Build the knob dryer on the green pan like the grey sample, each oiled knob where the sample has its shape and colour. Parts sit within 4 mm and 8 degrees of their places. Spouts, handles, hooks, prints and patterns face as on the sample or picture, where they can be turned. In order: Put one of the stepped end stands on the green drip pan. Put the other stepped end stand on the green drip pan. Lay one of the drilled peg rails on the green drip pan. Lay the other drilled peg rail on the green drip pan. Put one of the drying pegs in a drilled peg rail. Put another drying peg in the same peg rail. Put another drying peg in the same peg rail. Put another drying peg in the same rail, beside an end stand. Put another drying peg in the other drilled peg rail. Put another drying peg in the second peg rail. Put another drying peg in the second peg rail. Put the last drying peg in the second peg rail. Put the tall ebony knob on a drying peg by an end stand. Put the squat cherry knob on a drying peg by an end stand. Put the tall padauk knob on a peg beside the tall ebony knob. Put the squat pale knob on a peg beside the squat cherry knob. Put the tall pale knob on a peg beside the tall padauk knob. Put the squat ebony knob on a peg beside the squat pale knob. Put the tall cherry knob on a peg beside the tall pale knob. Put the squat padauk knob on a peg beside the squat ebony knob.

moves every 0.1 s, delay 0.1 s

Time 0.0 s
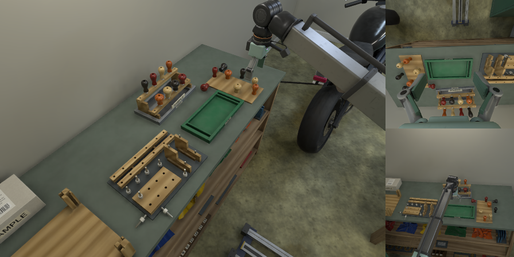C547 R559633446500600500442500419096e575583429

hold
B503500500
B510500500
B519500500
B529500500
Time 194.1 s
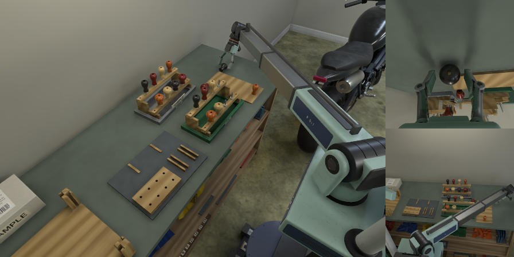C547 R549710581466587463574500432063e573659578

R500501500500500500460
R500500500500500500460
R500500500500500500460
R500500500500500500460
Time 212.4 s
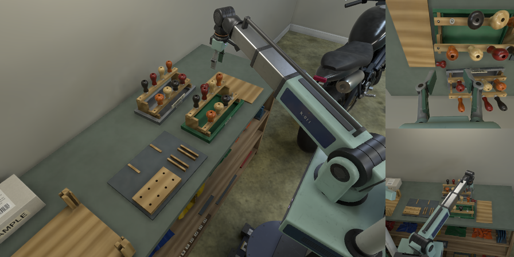C547 R527657507493600505440500420060e543607482

R469511542506545506500
R473530537507545505500
R480545529507545504500
R485553521508546503500
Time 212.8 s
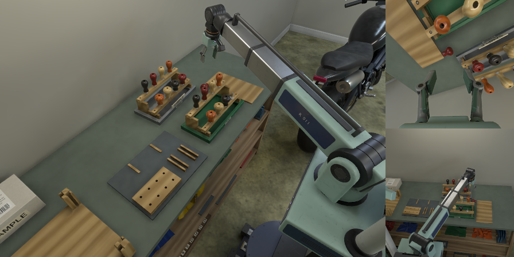C547 R518660520493599515410500457060e535607489

R490558514508546501500
R494561510509545500500
R496560507508544499500
R498557504508541499500
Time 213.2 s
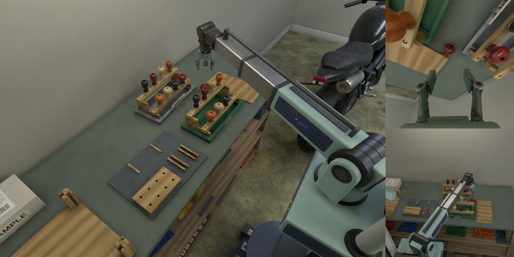C547 R514678525502597525400501506060e528623489

R499548503507536499500
R500539501506529499500
R500529500504522499500
R500521500503516499500
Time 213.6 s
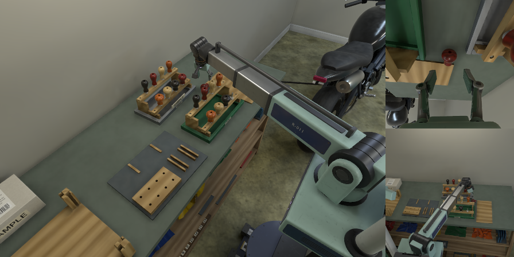C547 R514693526514595529410500543060e521638488

R501513500
hold
hold
R500501500
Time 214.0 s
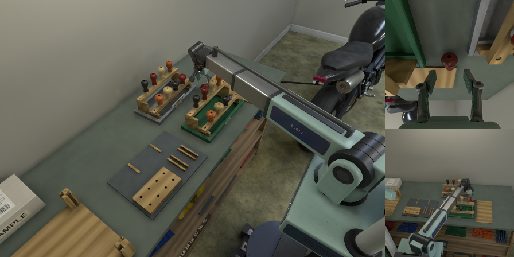C547 R514698525518594529415500552060e518644488

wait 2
R500510500500501500500
R500519500
R500528500
R500530500
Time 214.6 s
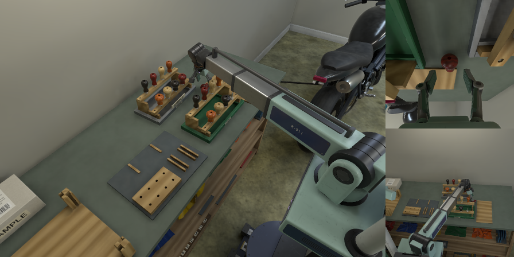C547 R514700525518594529415500553060e518646488

R500527500
R500521500
R500513500
hold
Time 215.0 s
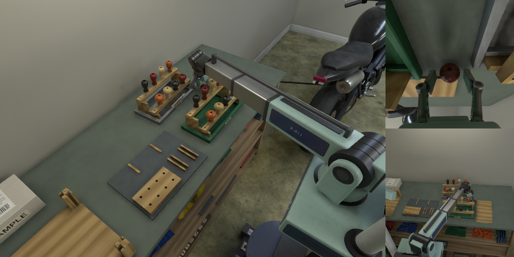C547 R514709525518594529415500553060e518653488

hold
R500501500500500500460
R500500500500500500460
R500500500500500500460
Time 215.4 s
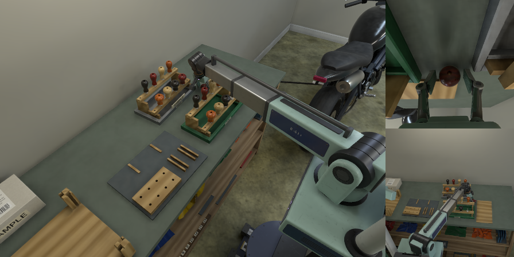C547 R514710525518594529415500553060e518655488

R500500500500500500460
R500500500500500500490
R500500500500500500490
R500500500500500500490
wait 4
R500489500497501502500
R500476499495502504500
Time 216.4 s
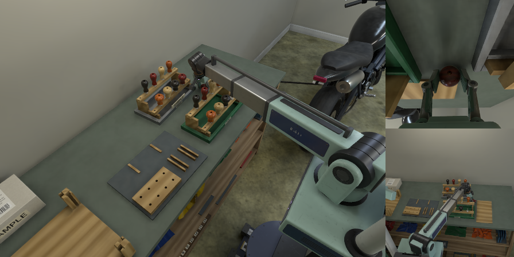C547 R514710525518594529415500553045e518655488

R501459498491503508500
R502446497487504512500
R503438494484505515500
R505434492482505516500
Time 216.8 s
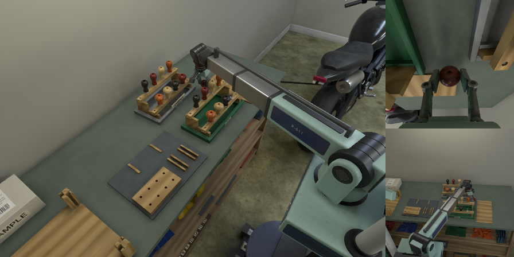C547 R514700525512597521417498555045e521644492

R509433488482505516500
R513433485482505516500
R518435481481505517500
R523438477481505517500
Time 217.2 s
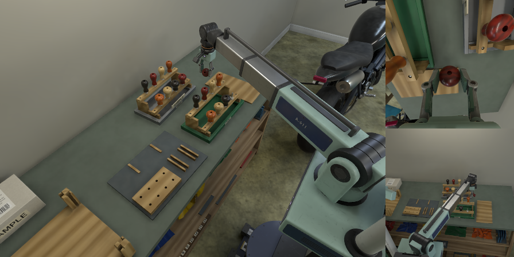C547 R517677521493600500421495561045e535620500

R528444472481505517500
R533449467481505516500
R538457462482505516500
R542465459481505516500
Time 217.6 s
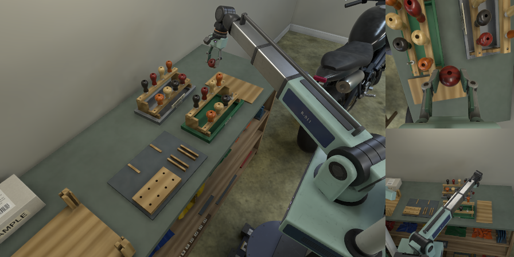C547 R525661514477596483425494566045e548610501

R545477456481505517500
R547490455481505517500
R543510458481505517500
R537529464482505516500
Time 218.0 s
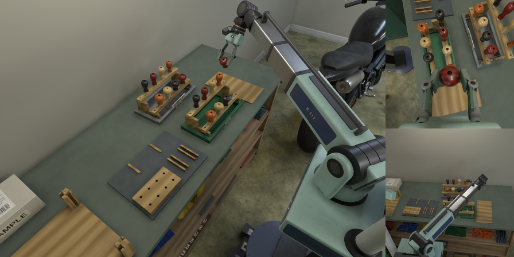C547 R538652500459585466430495572045e569609496

R527546473482505516500
R519554482483505515500
R511552489485505513500
R505545494487504511500
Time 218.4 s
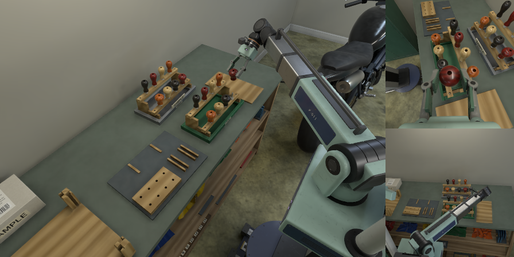C547 R548664490443568454435497576045e586627492

R502535498491503507500
R501525499495502505500
R500515500
R500507500499500501500
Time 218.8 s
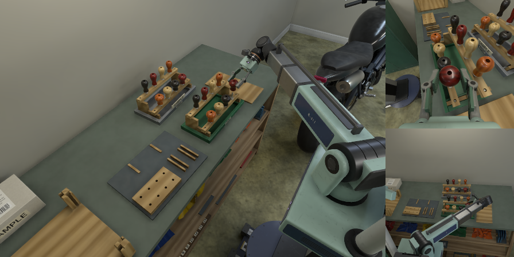C547 R550676489435556449438500579045e591643493

R500503500
hold
hold
hold
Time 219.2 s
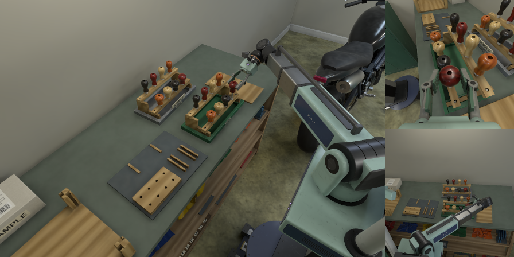C547 R550678489434555448438500579045e592646494

hold
R500502500501500500500
R501504499502500499500
R501506499
R500507499
R500507500501500500500
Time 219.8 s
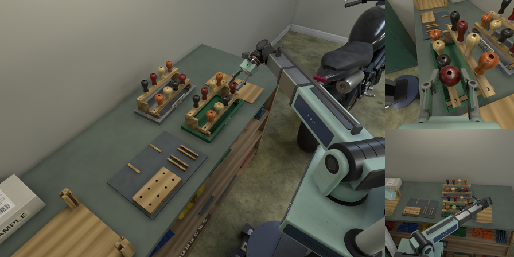C547 R550679489434556449438500579045e591646493

R500508500
R500508500
R500508500
R500507500
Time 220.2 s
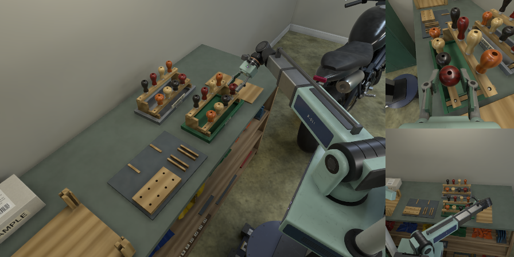C547 R550681489434556450438499579045e591648493

R500507500
R500507500
R500508500
R500507500
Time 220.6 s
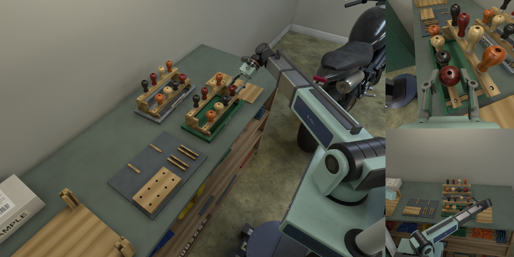C547 R550684489434556450438499579045e591650493

R500507500
R500507500
R500508500
R500508500
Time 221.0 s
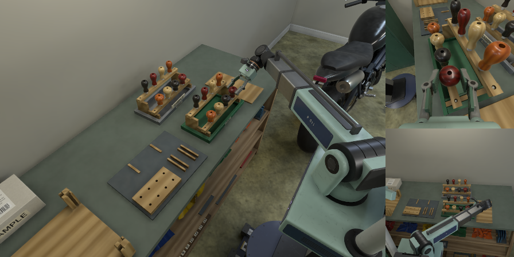C547 R550686489434556450438499579045e591652493

R500507500
R500505500
hold
R500500500
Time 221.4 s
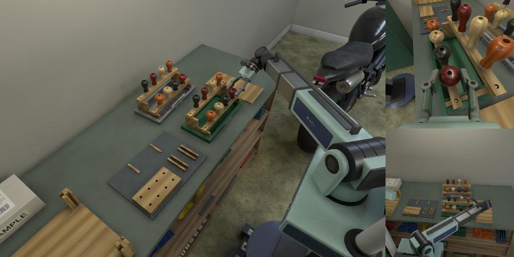C547 R550688489434556449438499579045e591654493

hold
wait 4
R500500500500500500512
hold
hold
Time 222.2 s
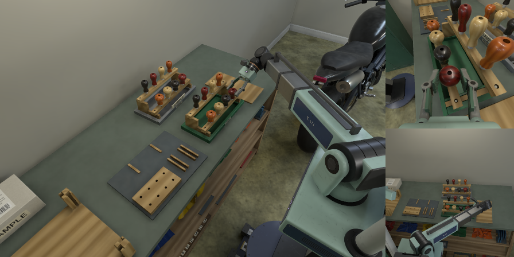C547 R550688489434556450438499579045e591654493

hold
hold
hold
R508493506
R516486512
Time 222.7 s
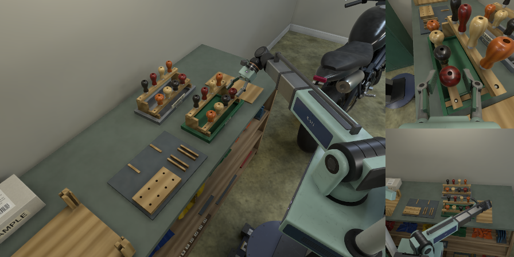C547 R550688489434556450438499579057e591654493

R522476517
R525467519500500500539
R523455518
R520449516501501500500
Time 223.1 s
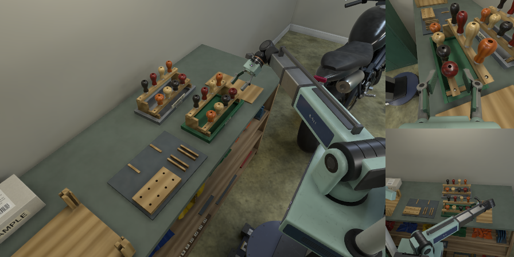C547 R556680494434556450438499579057e596648497

R514459511
R507476506
hold
hold
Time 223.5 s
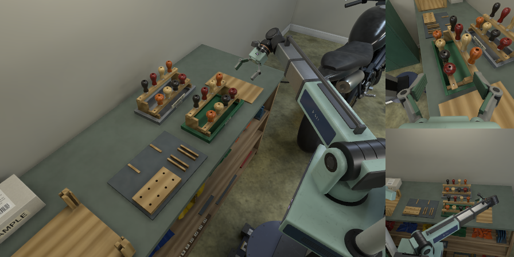C547 R561668497434557451439498579096e601637500

hold
hold
hold
hold
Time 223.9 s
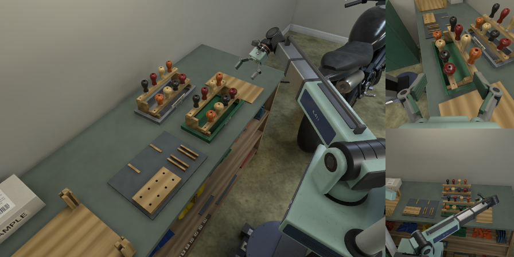C547 R561668497434557451439498579096e601636500

hold
hold
hold
hold
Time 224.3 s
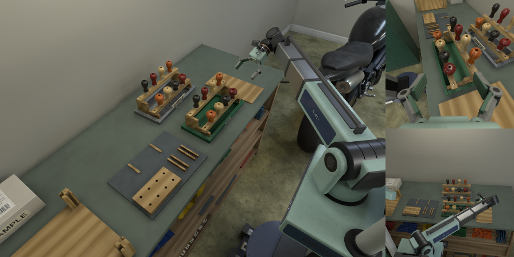C547 R561668497434557451439498579096e601636500

done
